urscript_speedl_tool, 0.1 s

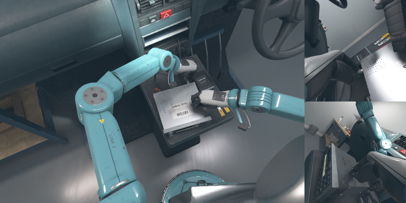R 119 739 281, -38 92 13, -87 -40 28, 0, tips 14 48 122, 21 51 126, 7 50 124. L 92 773 408, 4 100 -8, -88 0 -47, 7, tips 15 -35 125, 20 -57 126, 4 -57 125. Base. Camera 804, -7 93 37, 100 7 0

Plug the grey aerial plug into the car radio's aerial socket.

speedl(in_tool([0.000, 0.000, 0.000, 0.00, 0.00, 0.00]), a=5) # right
rq_move(255) # right
set_thumb([0.000, 0.000, 0.000]) # right
set_index([0.000, 0.000, 0.000]) # right
set_middle([0.000, 0.000, 0.000]) # right
speedl(in_tool([0.006, -0.005, 0.002, 0.00, 0.08, 0.21]), a=5) # left
rq_move(255) # left
set_thumb([0.000, 0.000, 0.000]) # left
set_index([0.000, 0.000, 0.000]) # left
set_middle([0.000, 0.000, 0.000]) # left
set_base([0.000, 0.000, 0.00])
